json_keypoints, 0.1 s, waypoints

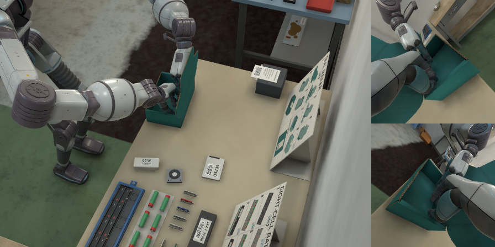R 669 -78 877, 30 6 -95, -3 100 5, 25, tips 21 35 153, 30 81 155, 6 81 155. L 674 53 877, 30 -5 -95, -2 100 -6, 0, tips 21 -54 151, 31 -67 155, 6 -64 154. Base. Camera 1178 -1196 2352, -23 57 -79, 94 34 -3
{"right": {"points": [632.8, -84.8, 990.9, 669.7, -100.3, 875.5, 668.3, -55.4, 877.8], "thumb": [21.4, 35.5, 152.8], "index": [30.1, 81.0, 154.5], "middle": [5.7, 80.9, 154.6]}, "left": {"points": [637.6, 59.3, 991.3, 673.6, 63.4, 876.4, 674.0, 43.4, 877.6], "thumb": [20.9, -53.7, 150.8], "index": [30.9, -66.8, 155.5], "middle": [5.6, -63.5, 154.4]}, "base": [0.0, 0.0, 0.000]}

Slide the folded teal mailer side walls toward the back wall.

{"right": {"points": [634.6, -89.0, 987.4, 670.5, -108.9, 871.2, 668.8, -53.3, 874.5], "thumb": [21.4, 24.5, 153.8], "middle": [5.6, 81.1, 154.6]}, "left": {"points": [641.4, 65.2, 987.6, 675.5, 67.6, 872.1, 675.9, 47.6, 873.5], "thumb": [20.7, -49.4, 151.8], "index": [30.2, -64.0, 154.0], "middle": [6.0, -62.8, 154.4]}, "base": [16.7, 0.0, -0.001]}
